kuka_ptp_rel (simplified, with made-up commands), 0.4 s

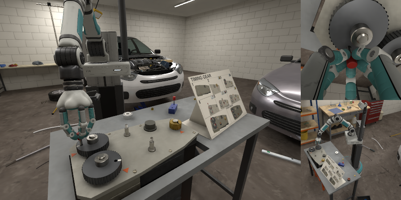R joints -2 43 97 2 26 -2, 685 20 121, 25 2 -97, 97 3 25, 14, tips 0 -15 147, 15 -4 147, 9 13 147, -9 12 147, -13 -4 146. Torso joints 745. Base. Camera 1139 197 385, -93 14 -33, 16 99 -2

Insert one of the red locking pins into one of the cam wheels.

PTP_REL {A1 0.01, A2 -0.07, A3 0.01, A4 0.00, A5 0.06, A6 -0.01}
GRIP(30.8)
SET_thumb({thumb_x 0.0, thumb_y -11.9, thumb_z 0.9})
SET_index({index_x 12.3, index_y -3.7, index_z 1.0})
SET_middle({middle_x 7.7, middle_y 10.5, middle_z 1.4})
SET_ring({ring_x -7.5, ring_y 10.9, ring_z 1.1})
SET_little({little_x -12.6, little_y -4.0, little_z 1.6})
